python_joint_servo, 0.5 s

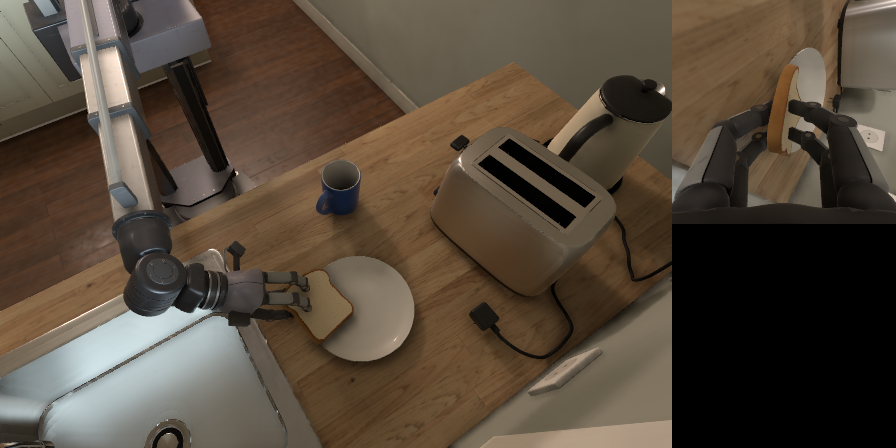R joints 8 171 207 51 -78 -80, 977 59 43, 31 73 -61, 24 56 79, 6, tips 18 -11 146, 18 11 145, -18 9 145, -18 -11 145. Torso joints 773. Camera 1214 -4 711, -43 26 -86, 53 85 -1
arm.servo_j([0.141, 0.171, 0.207, 0.899, -1.362, -1.403])
arm.gripper.move(0.006)
arm.move_thumb(0.018, -0.011, 0.146)
arm.move_index(0.018, 0.011, 0.145)
arm.move_middle(-0.018, 0.009, 0.145)
arm.move_ring(-0.018, -0.011, 0.145)
torso.move(0.773)

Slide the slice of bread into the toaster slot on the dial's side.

arm.gripper.move(0.004)
arm.move_thumb(0.018, -0.010, 0.145)
arm.move_index(0.018, 0.010, 0.145)
arm.move_ring(-0.018, -0.010, 0.145)
torso.move(0.817)
